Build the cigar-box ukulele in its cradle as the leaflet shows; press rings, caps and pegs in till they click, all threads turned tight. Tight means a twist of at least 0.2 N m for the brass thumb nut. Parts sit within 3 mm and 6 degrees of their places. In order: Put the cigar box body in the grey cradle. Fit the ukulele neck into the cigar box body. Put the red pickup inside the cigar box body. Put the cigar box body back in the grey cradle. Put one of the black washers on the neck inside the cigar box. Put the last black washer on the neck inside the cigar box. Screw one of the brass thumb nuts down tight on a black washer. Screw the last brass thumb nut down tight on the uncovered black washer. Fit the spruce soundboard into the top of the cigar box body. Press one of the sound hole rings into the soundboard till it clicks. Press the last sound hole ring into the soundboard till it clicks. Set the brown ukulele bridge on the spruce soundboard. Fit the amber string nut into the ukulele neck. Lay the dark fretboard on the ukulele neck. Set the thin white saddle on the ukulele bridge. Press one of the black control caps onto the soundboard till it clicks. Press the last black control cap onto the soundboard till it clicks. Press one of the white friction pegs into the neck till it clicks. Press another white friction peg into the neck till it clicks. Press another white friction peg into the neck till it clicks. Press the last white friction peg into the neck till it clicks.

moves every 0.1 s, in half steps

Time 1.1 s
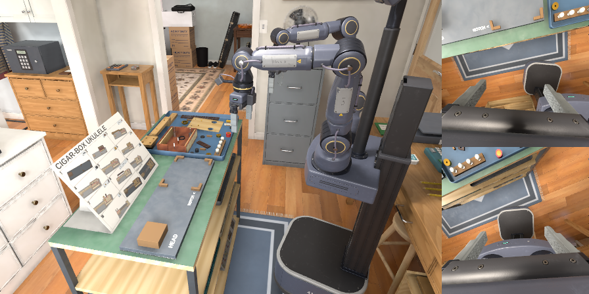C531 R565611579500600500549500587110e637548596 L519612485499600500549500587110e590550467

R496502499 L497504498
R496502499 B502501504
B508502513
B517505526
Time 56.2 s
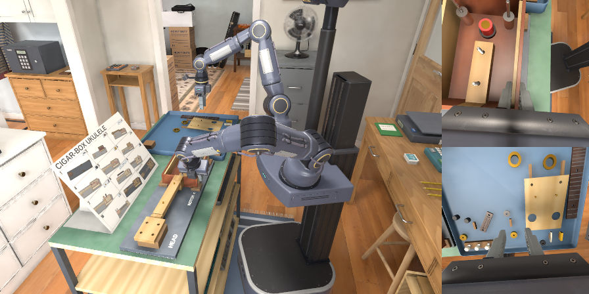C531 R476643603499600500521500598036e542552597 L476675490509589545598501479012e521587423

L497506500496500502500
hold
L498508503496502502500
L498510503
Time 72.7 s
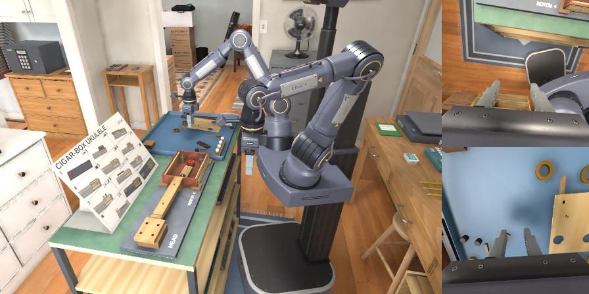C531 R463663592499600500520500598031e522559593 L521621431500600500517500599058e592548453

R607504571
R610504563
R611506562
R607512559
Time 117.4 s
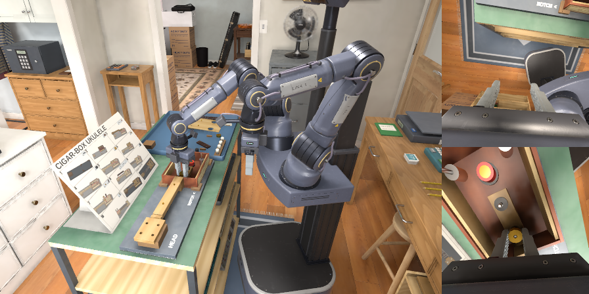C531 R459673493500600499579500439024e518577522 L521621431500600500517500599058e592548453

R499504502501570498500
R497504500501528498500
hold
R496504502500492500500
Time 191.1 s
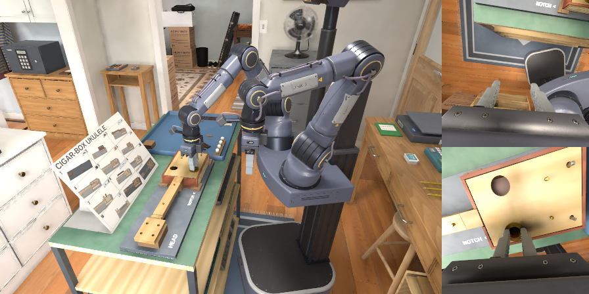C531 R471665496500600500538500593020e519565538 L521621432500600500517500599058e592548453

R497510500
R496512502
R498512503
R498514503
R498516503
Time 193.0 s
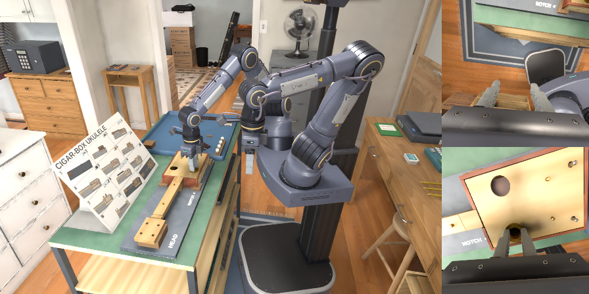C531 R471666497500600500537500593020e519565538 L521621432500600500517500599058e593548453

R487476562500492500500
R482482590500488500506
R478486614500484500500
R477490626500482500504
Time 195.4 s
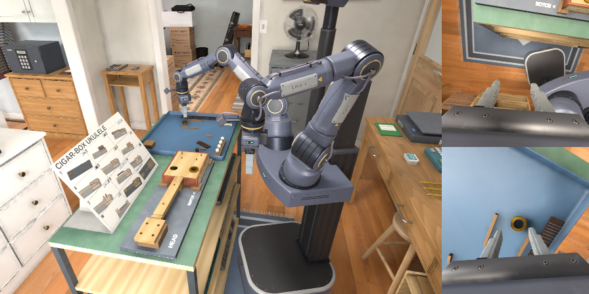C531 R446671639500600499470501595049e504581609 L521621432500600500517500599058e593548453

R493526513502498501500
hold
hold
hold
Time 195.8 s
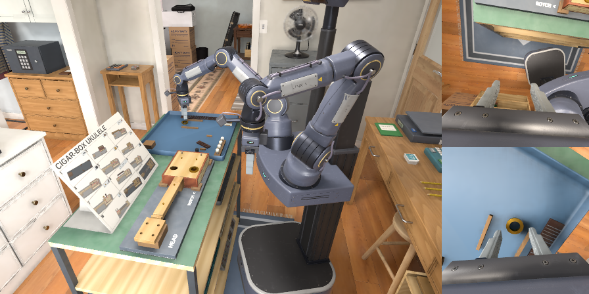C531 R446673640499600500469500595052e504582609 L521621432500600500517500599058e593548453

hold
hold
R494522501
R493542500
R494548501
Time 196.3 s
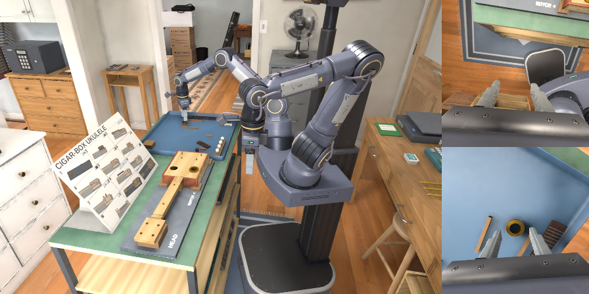C531 R445677639499600500469500595052e503584609 L522621432500600500517500599058e592548453

R493540503
R495524504
hold
hold
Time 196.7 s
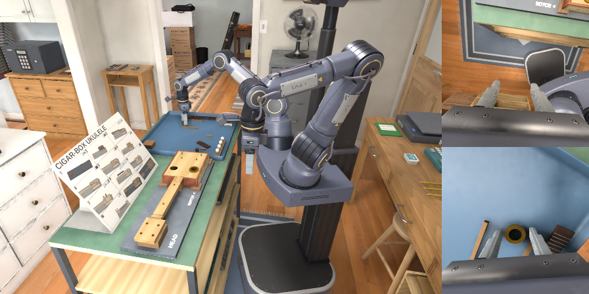C531 R445682639499600500469500595052e502586610 L521621432500600500517500599058e592548453

R496504502500500500460
R496504502500500500460
R496504502498500499460
R495504504
R495506504501500498460
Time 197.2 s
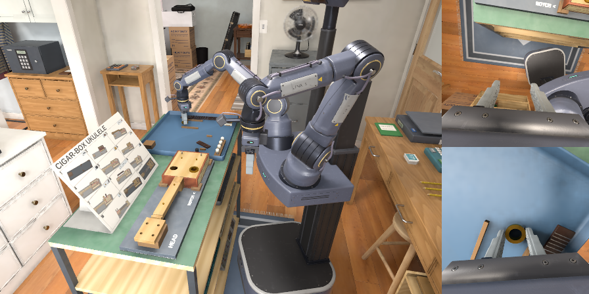C531 R445682639500600499469501595039e502586610 L522621432500600500517500599058e593548453

hold
R495506504500500500500
hold
hold
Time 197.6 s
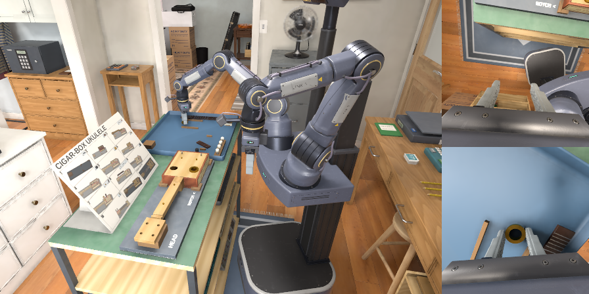C531 R445682639500600500469500595039e501586610 L522621432500600500517500599058e592548453

hold
hold
R496486502
R495464497
R495440477500502500500
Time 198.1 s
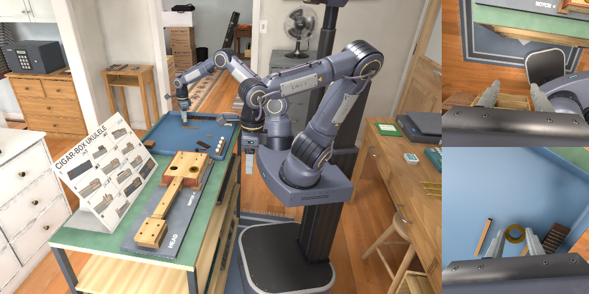C531 R445677638499600500469500595039e503584609 L521621432500600500517500599058e592548453

R496428450500504500500
R497432422500506500500
R499444398500508497500e542420437
R498460386500508497500e539430435
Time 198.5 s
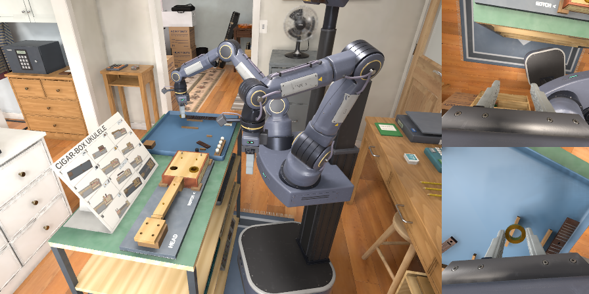C531 R446662616499600500475500597039e509570597 L521621432500600500517500599058e592548453

R499470381498508499500e540438440
R499480381498508499500
R498484376498508499500
R498492378500508500500
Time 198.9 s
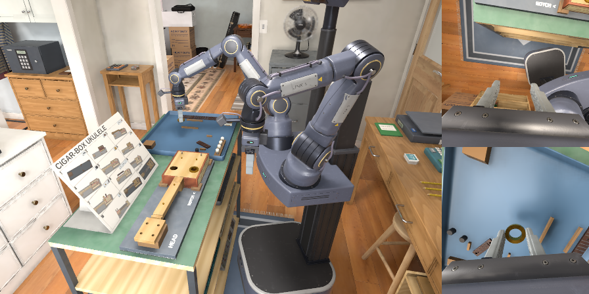C531 R446658594500600500480500598039e511565590 L521621432500600500517500599058e592548453

R498496376500510500500
R499498374498510499500
R498500378498508499500
R497502377500508500500
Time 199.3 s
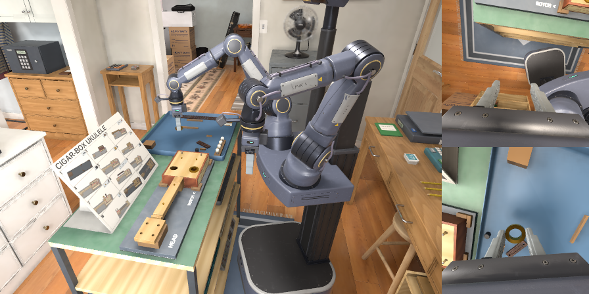C531 R447657568500600500486500599039e512562579 L521621432500600500517500599058e593548453

R497504380500508500500
R499504381498508499500
R498506386498508499500
R497506390500508500500
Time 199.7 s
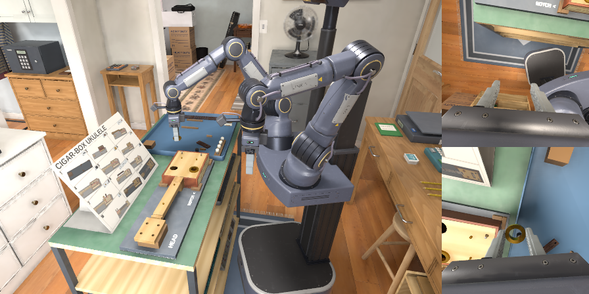C531 R448657543500600500492500600039e510563567 L521621432500600500517500599058e593548453

R498506393500508500500
R497506397500506500500
R499508398498506499500
R499510406497506500500
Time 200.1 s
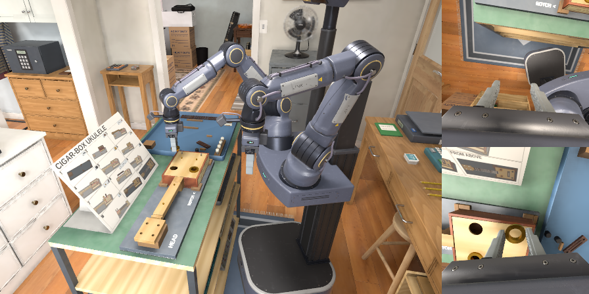C531 R449658521500600500498500600039e509566555 L521621432500600500517500599058e593548453

R499512406499506502500
R499516416500506500500
R499518423500506500500
R498524444
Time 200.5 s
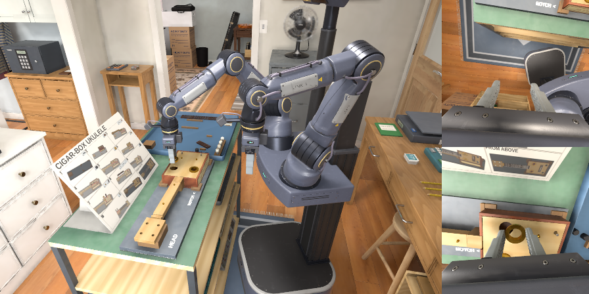C531 R449661503500600500502500600039e507572544 L521621432500600500517500599058e593548453

R498526464498502499500
R497520488498502499500
hold
hold
hold
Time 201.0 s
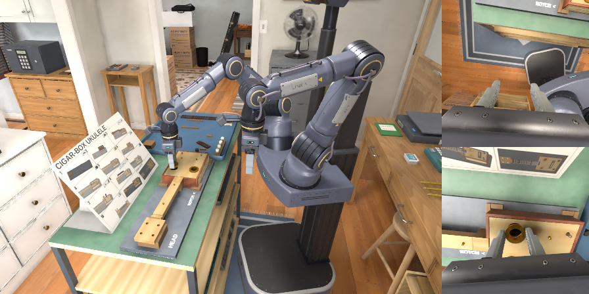C531 R449664500500600500503500600039e506574541 L522621432500600500517500599058e593548453

R497504500
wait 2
R498502499
hold
R499504502
hold
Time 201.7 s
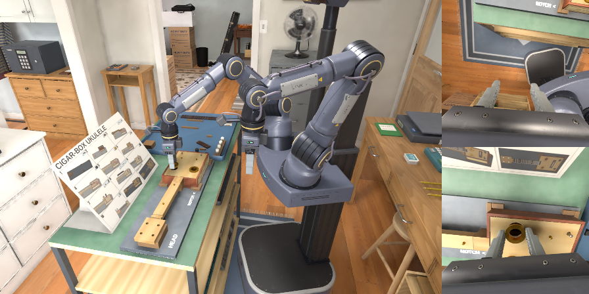C531 R449664500500600500503500600039e506574541 L522621432500600500517500599058e593548453

hold
R496502502501500508500
R494504501501500523500
R496504499500500534500
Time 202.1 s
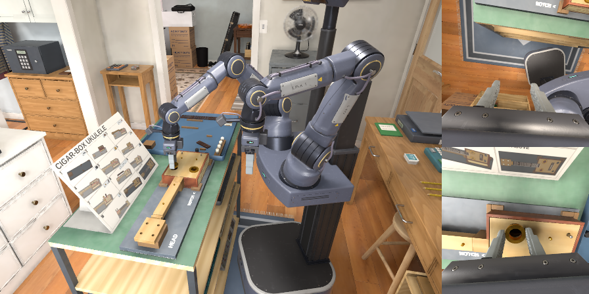C531 R449664500493600500503500600039e509572540 L521621432500600500517500599058e593548453

R496504502501500540500
R496506502502500531500
R496508502
R496510502500500503500
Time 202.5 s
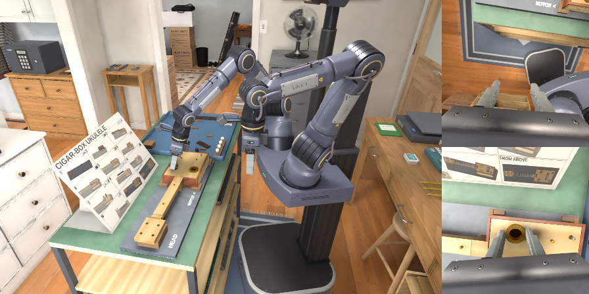C531 R449665500472596501503500600039e517567537 L522621432500600500517500599058e593548453

R499508502
R502506501 L496502502
R503504502
R502504501499500494500
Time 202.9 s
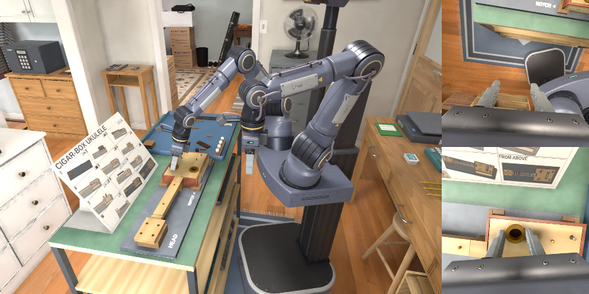C531 R449665500472596501503500600039e517567537 L522621432500600500517500599058e593548453

R499506502498500482500
R496508502499500474500
R494508501498500472500
R496506502499500474500
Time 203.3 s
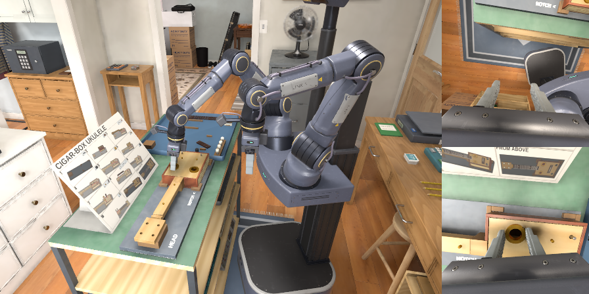C531 R449666500487599500503500600039e510571540 L521621432500600500517500599058e593548453

R496506502499498477500
R497508500498498482500
R496512502
R496514502
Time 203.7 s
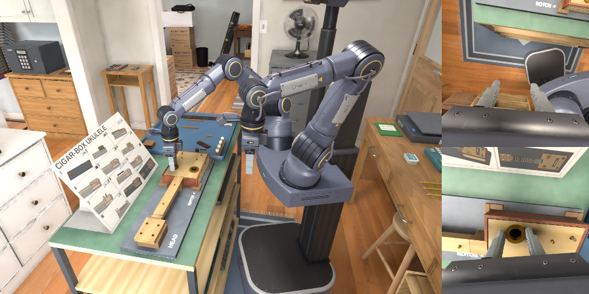C531 R449667500500600500502500600039e505575541 L522621432500600500517500599058e593548453

R496516502
R496520502
R496526502
R496526502
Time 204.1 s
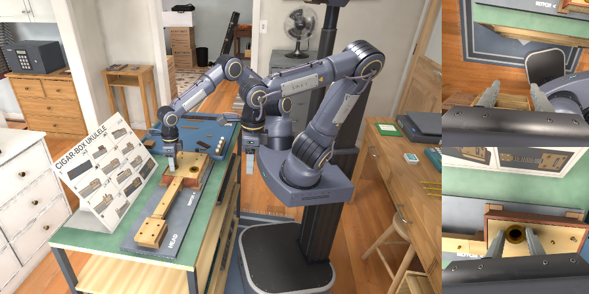C531 R449668500500600500502501600040e505576540 L522621432500600500517500599058e592548453

hold
hold
R496520502500502500510
R496516502500502500507
R497510500500500500500
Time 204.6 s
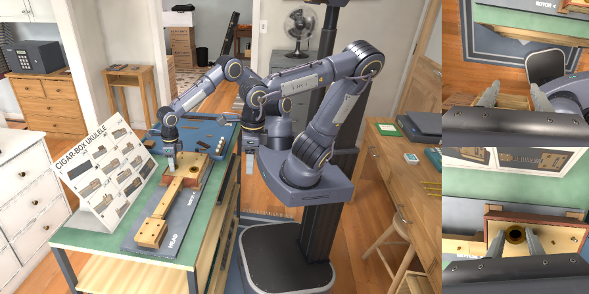C531 R449668500500600500503500600041e505576540 L522621432500600500517500599058e592548453

R497506500
R498500503
R498496503
R499492502
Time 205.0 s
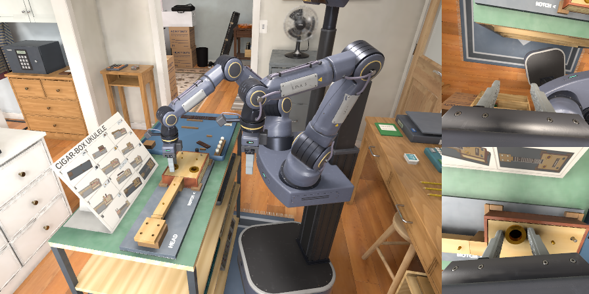C531 R449667500500600500502500600046e505576540 L521621432500600500517500599058e593548453

R499492502
R499494502
hold
hold
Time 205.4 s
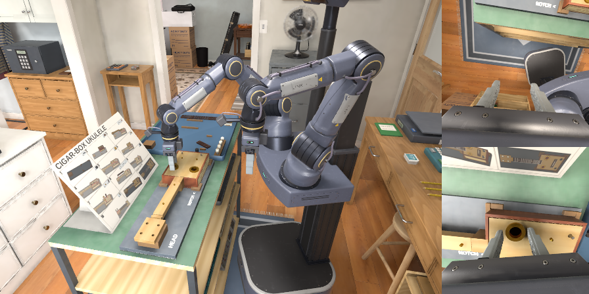C531 R449665500500600500502500600046e506575541 L521621432500600500517500599058e593548453

R496504502500500500474
hold
hold
hold
hold
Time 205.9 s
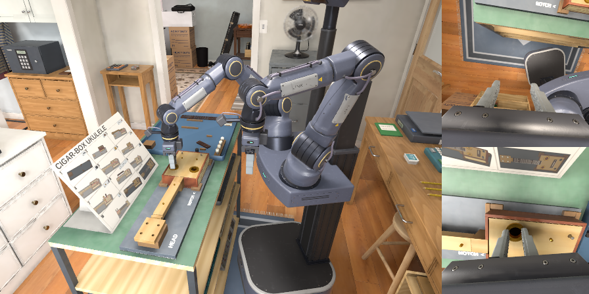C531 R449665500500600500502500600020e506575541 L521621432500600500517500599058e593548453

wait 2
R497504500
R497508500
R497510500
R498512503
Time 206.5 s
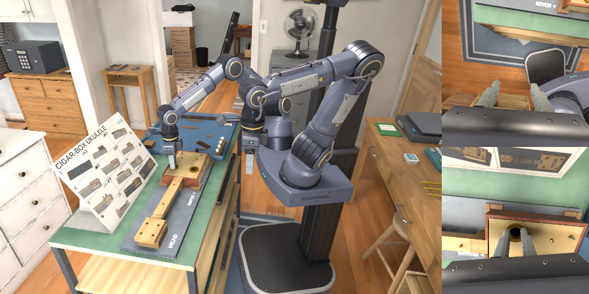C531 R449666500500600500502500600020e506575540 L522621432500600500517500599058e593548453

R498512503
R498514503
R496518502
R496520502
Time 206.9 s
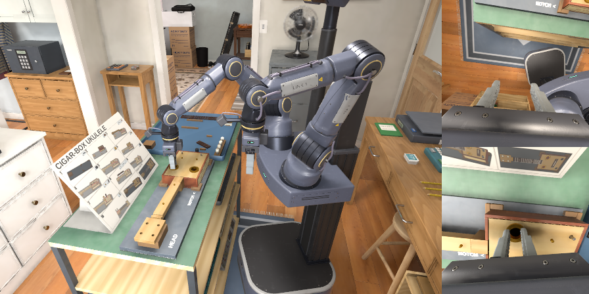C531 R449666500499600500502500600020e505575541 L522621432500600500517500599058e592548453

R498524503
R498526503
R496526502
hold
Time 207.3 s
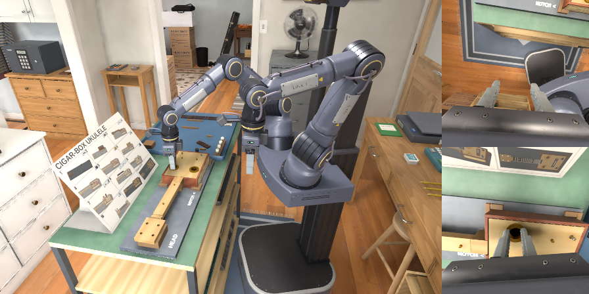C531 R449666500499600500502500600020e505575540 L522621432500600500517500599058e592548453

hold
R501502513500504500500
R508480530500508500503e537460504
R520470561499516502500
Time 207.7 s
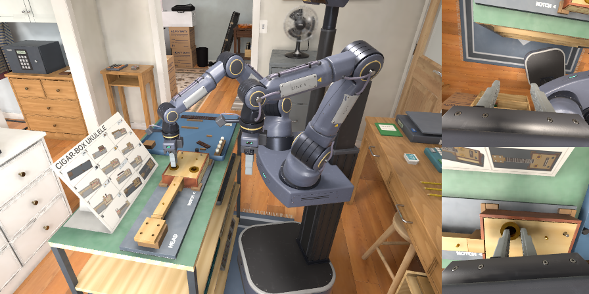C531 R450664504500600500506500600020e507573542 L521621432500600500517500599058e592548453

R532474586499524502506
R540486609500530500500
R542494621501534498503
R542500623501536498500
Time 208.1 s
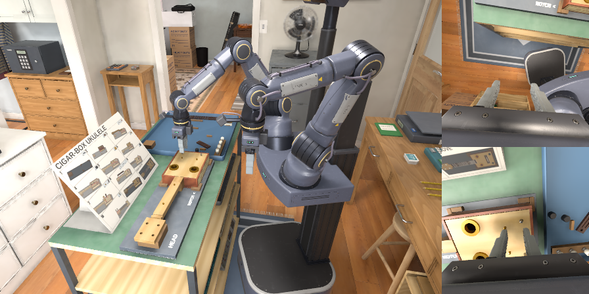C531 R459660527499600500528500596029e515561554 L522621432500600500517500599058e593548453

R542502623500536497500
R544506625500536497500
R543510622501534498505
R542518621500534500500
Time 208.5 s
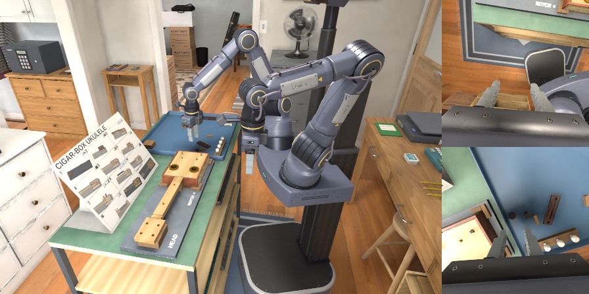C531 R468661552499600500552501585034e523555567 L522621432500600500517500599058e592548453

R540528617500534500500
R536544604501530498500
R528554581501524498500
R516554550501514498500
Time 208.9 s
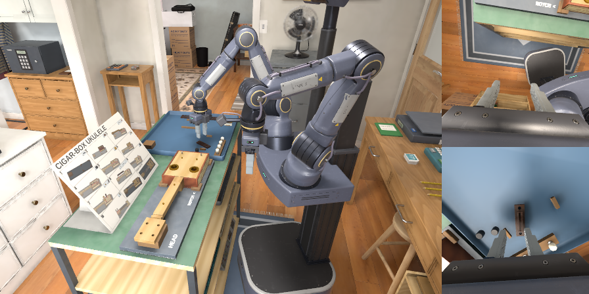C531 R476670572500600500568501573034e524554575 L521621432500600500517500599058e592548453

R506546526501506498503
R499528509500502500500
hold
R496504502
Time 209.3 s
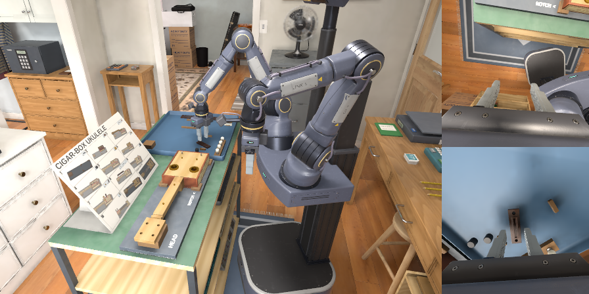C531 R476674574500600500569501572037e521556576 L521621432500600500517500599058e592548453

R496504502500500500503
R496504502
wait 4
R495504504
hold
hold
hold
